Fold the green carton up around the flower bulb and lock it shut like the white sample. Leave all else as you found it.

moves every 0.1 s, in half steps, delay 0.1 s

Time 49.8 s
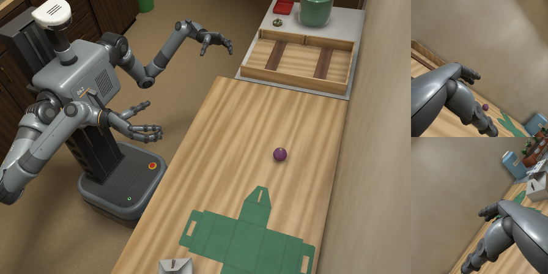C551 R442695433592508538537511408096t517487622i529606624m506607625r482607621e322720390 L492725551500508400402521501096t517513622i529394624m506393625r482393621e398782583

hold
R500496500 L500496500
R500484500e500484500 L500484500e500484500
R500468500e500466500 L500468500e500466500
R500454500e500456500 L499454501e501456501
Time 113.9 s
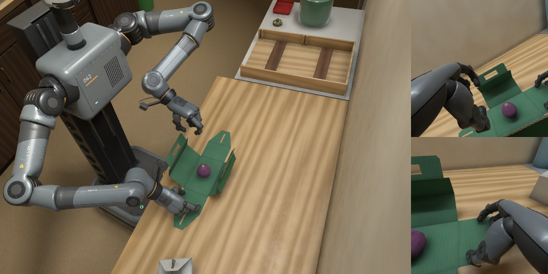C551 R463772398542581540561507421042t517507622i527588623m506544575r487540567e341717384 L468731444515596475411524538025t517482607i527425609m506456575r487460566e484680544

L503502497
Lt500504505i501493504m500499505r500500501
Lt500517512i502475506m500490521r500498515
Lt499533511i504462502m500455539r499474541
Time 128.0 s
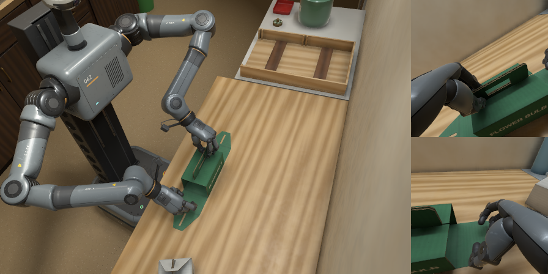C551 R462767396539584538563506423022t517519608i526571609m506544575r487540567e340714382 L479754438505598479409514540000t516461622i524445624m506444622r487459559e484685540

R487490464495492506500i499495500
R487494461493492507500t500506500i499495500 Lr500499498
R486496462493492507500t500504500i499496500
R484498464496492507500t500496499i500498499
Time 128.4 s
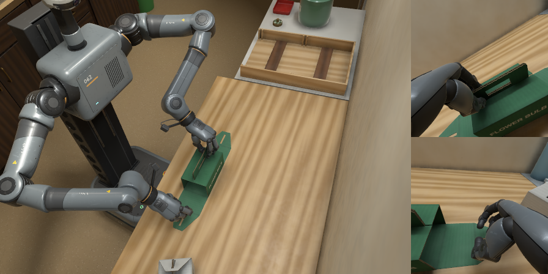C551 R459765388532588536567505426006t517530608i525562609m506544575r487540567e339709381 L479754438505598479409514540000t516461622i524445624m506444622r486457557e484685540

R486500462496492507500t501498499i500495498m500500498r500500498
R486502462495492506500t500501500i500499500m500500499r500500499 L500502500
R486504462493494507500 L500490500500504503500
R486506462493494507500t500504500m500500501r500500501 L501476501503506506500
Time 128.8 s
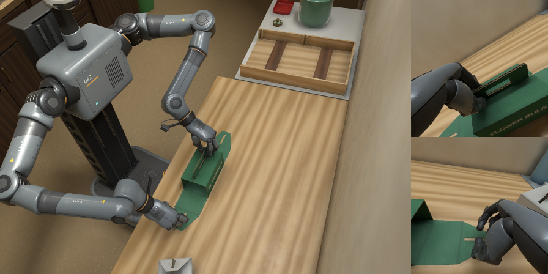C551 R455765381527590534571506430005t518529607i525558608m506544574r487541566e337705380 L479754438505598479409514540000t516461622i524445624m506444622r486457556e484685540

R486506465495492506500t500501499i500499499 L501464501503508506500
R486510465495492506500t501504498i500496498m500500498r500500498 L500456500503508506500
R487518469493492507500t500501500i500501500m500499500r500499500 L500450500503508506500e498462514
R489522474493492507500i500502501m500500501r500500501 L503450500503508506500e496462510
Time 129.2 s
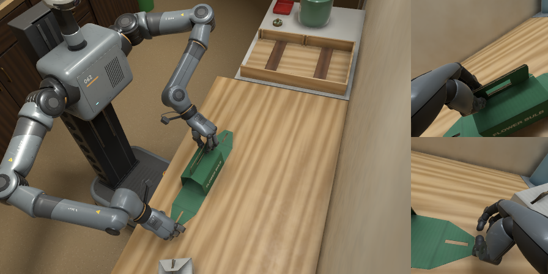C551 R452767372519593531575507434001t518533606i525557608m506544574r487540565e337704380 L479746438500598481411508546000t517461622i524445624m506444623r486457556e484681543

R494522483495492506500m500500501 L503460500505508507500e496470507
R500518494495494506500 L500472500503506506500
R501512501496496504500 L500484500502504504500
hold
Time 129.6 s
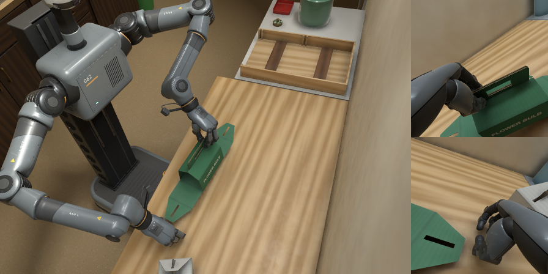C551 R450772369513595528578508438002t518533607i525559609m506544575r487540567e338705380 L479738438495599484413504550000t517461622i524445624m506444622r486457556e483674545

hold
hold
hold
hold
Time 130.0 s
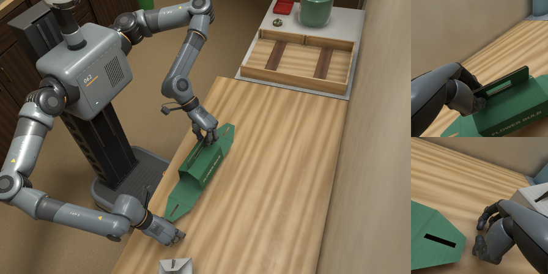C551 R450772369513595528578508438002t518533607i525559609m506544575r487540567e339705380 L479738438494599484414503550000t517461622i524445624m506444622r486457556e483674545

L497498503
hold
hold
hold
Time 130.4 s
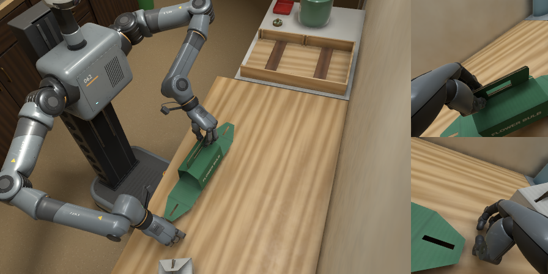C551 R450772369513595528578508438002t518533607i525559609m506544575r487540567e339705380 L479738438494599484414503550000t517461622i524445624m506444622r486457556e483674546

L500500500500492500500
L500498500500486500500
L497498500500484500500t503491497i500506498m500503498
L497500500500484500500
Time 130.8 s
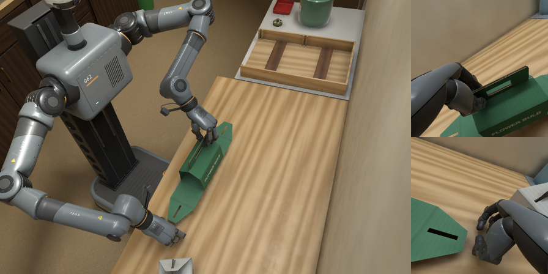C551 R450772369513595528578508438002t518533607i525559609m506544575r487540567e339705380 L479738438495599484410503544000t517461622i524445624m506444622r486457556e483674544

L500500500500490500500
R500502503
R503510514
R507518525
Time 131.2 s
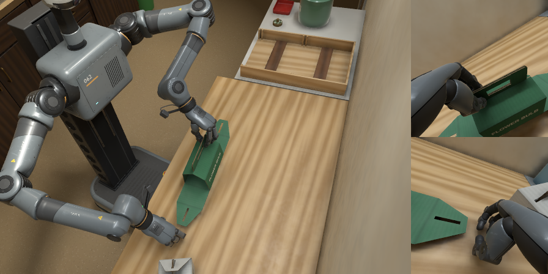C551 R451772370513595528578508438002t518533607i525559609m506544575r487540567e339705380 L479738438496599484408503539000t517461623i524445624m506445622r486457556e483674542

R510514528
R511504526
R510498525
R510496525 L499500501
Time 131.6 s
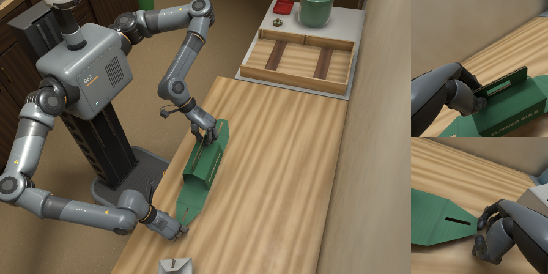C551 R453775376513595528578508438002t518533607i525559609m506544575r487540567e340707380 L479738438496599484408503539000t517461623i524445625m506445622r486457556e483674542

R506486517503500500500 L499508501
R503474511506500500500 L500518500
R503466506504500498500 L500526500
R503464506504500498500 L500532500
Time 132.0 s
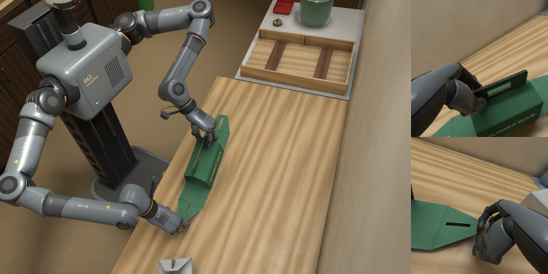C551 R454771379513594530578509438002t518533607i525559609m506544575r487540567e341706380 L479741438496599484408503539000t517461623i524445625m506445621r486457556e483675542

R505460513508500497500 L500534500497500500500e501514499
R509456522513500495500 L499538499
R511454526513500495500 L497540497
R511454526513500495500i500500501 L497538497
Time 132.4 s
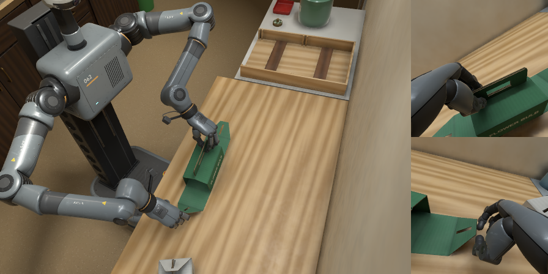C551 R456761382516592536578510439002t518533607i525559608m506544575r487540567e340704379 L479747438497598483408504539000t517461623i524445624m506445621r486457556e484679542

R513458531513500495500 L499532499
R516462536514500494500 L500524500
R517464540514500494500 L500516500t501491498m500502500
R519466539513500495500
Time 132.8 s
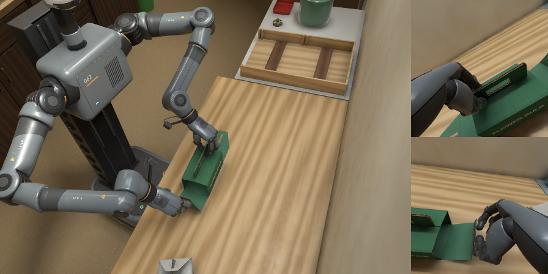C551 R458753389520588544579513439002t518533607i525559609m506544575r487540567e341703379 L479753438497598482408504539000t517461623i524445624m506445622r486457556e484683541

R520472540513500495500
R520482543511500494500
R519488545511500494500
R517488543511500497500 Lt501491497i500507498m500503499
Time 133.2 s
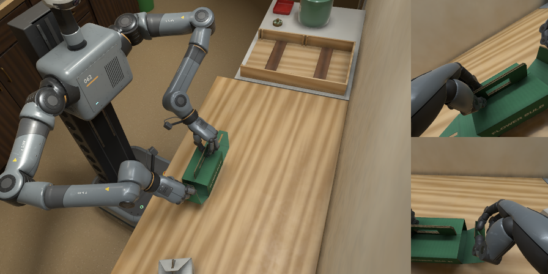C551 R463747399524582552579515441002t518533607i525559609m506544575r487540567e343704379 L479753438496598482408504539000t517461623i524445624m506445622r486457556e484683541

R519488545511500497500i500501499
R519488539510500495500
R511494524507500495500
hold
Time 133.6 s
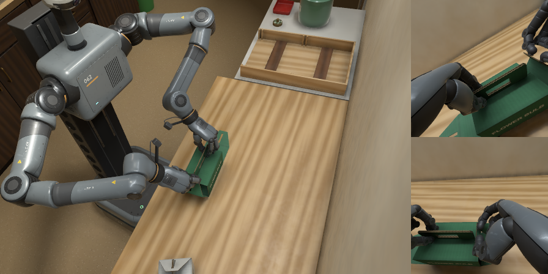C551 R467744408526577558580517442002t517533607i525560608m506544575r487540567e347707379 L479753438496598482408504539000t517461623i524445625m506445623r486457556e484683541

R500500500i500499500
R500500500
R500502497
R496504478503498500500t500501501
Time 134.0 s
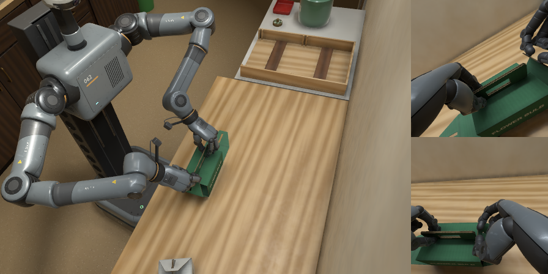C551 R467744408527576559580517442002t518533607i525559608m506544575r487540567e347707379 L479753438496598482408504539000t517461623i524445625m506445623r486457556e484683541

R491504456504496498500
R488504448504496498500
R488506448504496498500t499500500
R488516457507496498500
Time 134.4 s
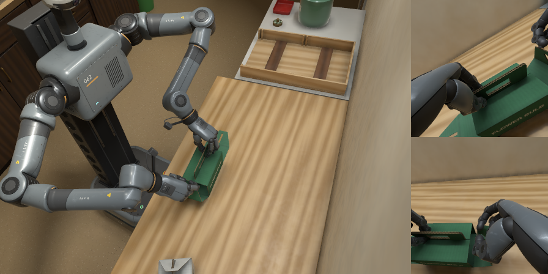C551 R465744400526575561581517445001t518534608i525559608m506544575r487540567e344707380 L479753438496598482408504539000t517461623i524445625m506445623r486457556e484683541

R489526465508498497500
R489530471508500497500
R490530475508500497500
R495534487507500498500t500499500
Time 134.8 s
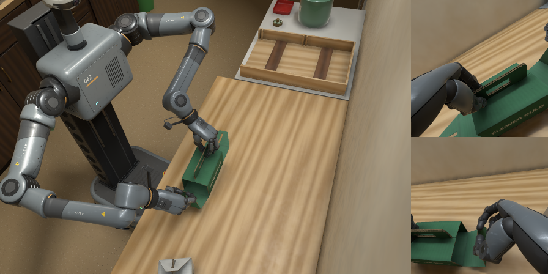C551 R462749392527571566582519447001t517534608i525559608m506544575r487540567e341711381 L479753438496598482408504539000t517461623i524445625m506445623r486457556e484683541

R500538497504500498500
R502536504504500498500
R502534507504500498500
R506516514
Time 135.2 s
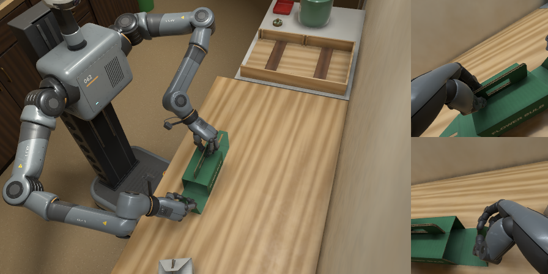C551 R462757391527568568583520447001t517534607i525559608m506544575r487540567e341716383 L479753438496598482408504539000t517461623i524445625m506445623r486457556e484683541

R509496522497502500500
R511482526496502502500
R510482525494500503500
R510486525t501499500
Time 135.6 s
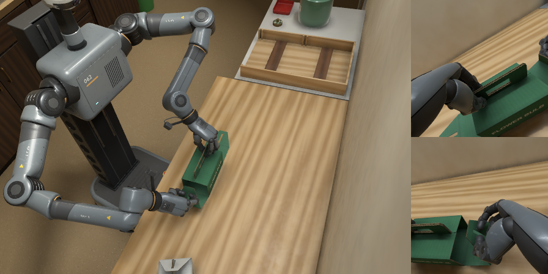C551 R464756396528569567582519447001t517533607i525559608m506544575r487540567e342716383 L479753438496598482408504539000t517461623i524445625m506445623r486457556e484683541

R510488525496500502500
R510490525496500502500
R509490522496500502500
R506494514
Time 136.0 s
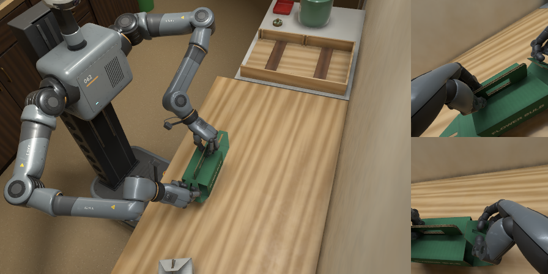C551 R466754401526571565582519446002t518533607i525559608m506544575r487540567e344714382 L479753438496598482408504539000t517461623i524445625m506445623r486457556e484683541

Rt500500501
hold
Rt499501501
hold
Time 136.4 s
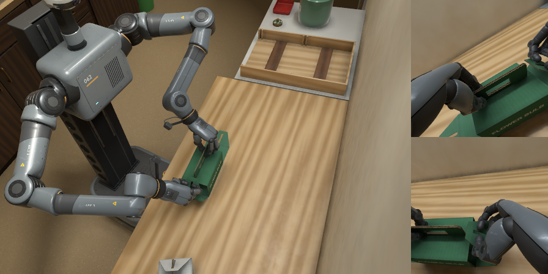C551 R467753403526572565582519446002t518533608i525559608m506544575r487540567e345713381 L479753438496598482408504539000t517461623i524445625m506445623r486457556e484683541

hold
hold
Rt500500499
R500500497
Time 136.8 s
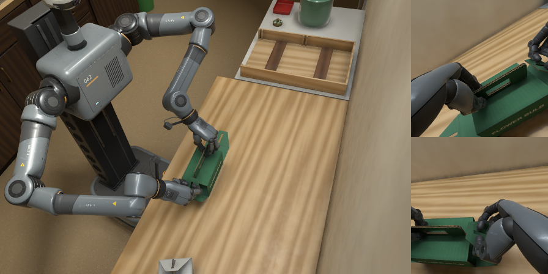C551 R467753403526572565582519446001t517534608i525559608m506544575r487540567e345713381 L479753438496598482408504539000t517461623i524445625m506445623r486457556e484683541

R495490487499502501500
R490482475500502503500
R486486462502504504500
R479500448503506506500
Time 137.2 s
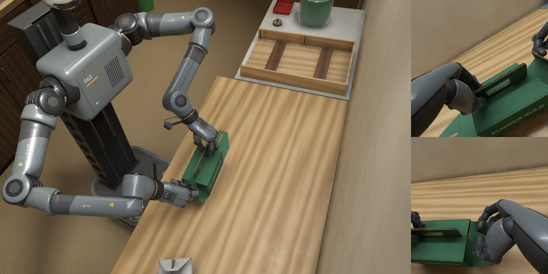C551 R465751399526572564581520445001t517534607i525559608m506544575r487540567e344712381 L479753438496598482408504539000t517461623i524445625m506445623r486457556e484683541

R478514444504506504500
R479524443504504501500
R481532450503502503500
R484536458503502503500
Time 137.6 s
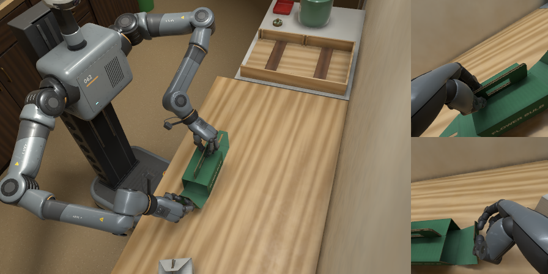C551 R460754387527571565579523443001t517534607i525559608m506544575r487540567e340711381 L479753438496598482408504539000t517461623i524445625m506445623r486457556e484683541

R489536468503504503500
R490536475504504501500
R495530487
R500524497
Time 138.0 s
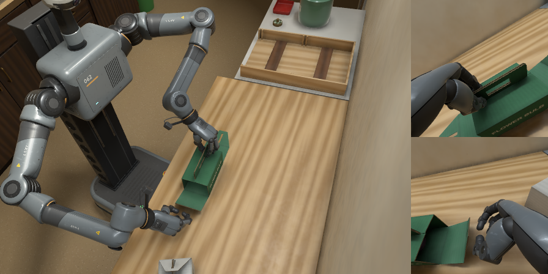C551 R457762380527569567577526442001t517534607i525559608m506544575r487540567e340715383 L479753438496598482408504539000t517461623i524445625m506445623r486457556e484683541

R500514503
hold
hold
hold
R509512511490498502500 L500506500
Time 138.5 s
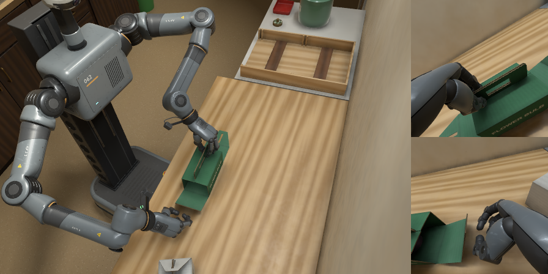C551 R457764381527569567577526442001t517534607i525559608m506544575r487540567e340716384 L479753438496598482408504539000t517461623i524445625m506445623r486457556e484683541

R518522525482496505500
R518520533479496505500 L500506500
R514512532480496504500 L500506500
R509494522489496500500 L499506501
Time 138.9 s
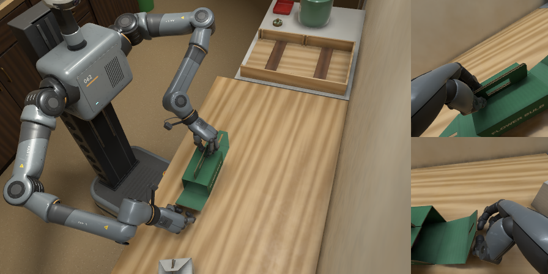C551 R460768385524577560578522441001t517534607i525559608m506544575r487540567e342715383 L479754438496598482408504539000t517461623i524445625m506445623r486457556e484683540

R506476517496496499500
R506468517500496497500
R508466521503496497500
R511466526504496496500
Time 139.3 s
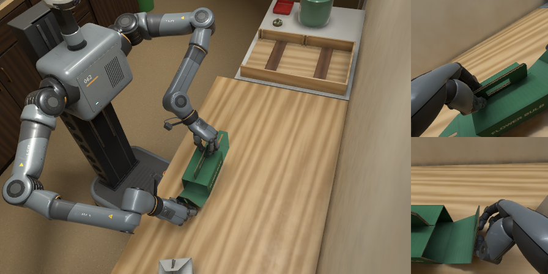C551 R462764389523580556579518442001t517534607i525559608m506544575r487540567e343713381 L479754438496598482408504539000t517461623i524445625m506445623r486457556e484683540

R513468531504496496500
R513472531504496496500
R513478531i500501501
R510484528503498497500
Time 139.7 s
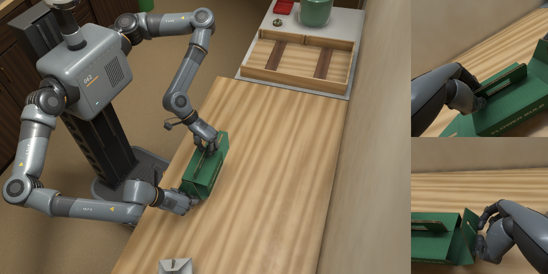C551 R465757396523577559582517445001t517534607i525559608m506544575r487540567e344712381 L479754438496598482408504539000t517461623i524445625m506445623r486457556e484683540

R508490524
R508492521504500498500
R509492519
R508494518
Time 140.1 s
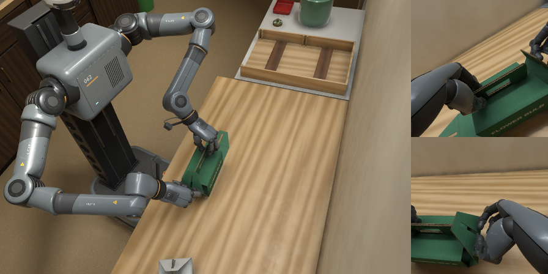C551 R467754401524576561582517446002t517534607i525560609m506544575r487540567e346712381 L479754438496598482408504539000t517461623i524445625m506445622r486457556e484683540

R506496517
R506498517503500500500
R506498517
R506496517i500499500
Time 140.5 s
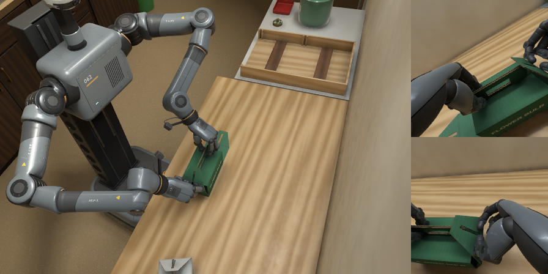C551 R468753405524575562582518446002t517534607i525560609m506544575r487540567e347712381 L479754438496598482408504539000t517461623i524445625m506445623r486457556e484683540

R506496517
R505498510501500499500
hold
hold
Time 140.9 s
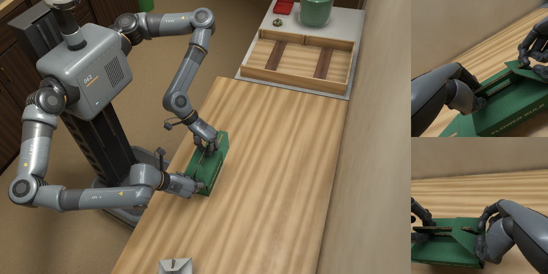C551 R469752408525574562582518446001t517534607i525559609m506544575r487540567e349712381 L479754438496598482408504539000t517461623i524445625m506445622r486457556e484683540

R502502504
R503504508i500501500
R503504511 L500504500
R502504510
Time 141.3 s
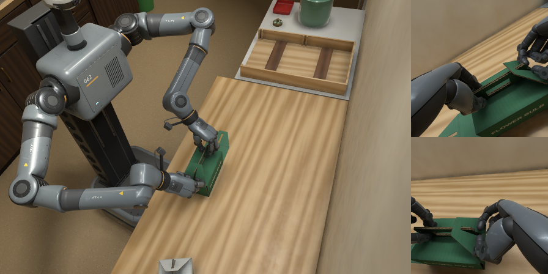C551 R470753409525574562582517446001t517534607i525559609m506544575r487540567e349713381 L479754438496598482408504539000t517461623i524445625m506445623r486457556e484683540

R503500511499500501500
R505496513t500499501
R505494515499500501500
R505492515499500501500t501499501i500501501
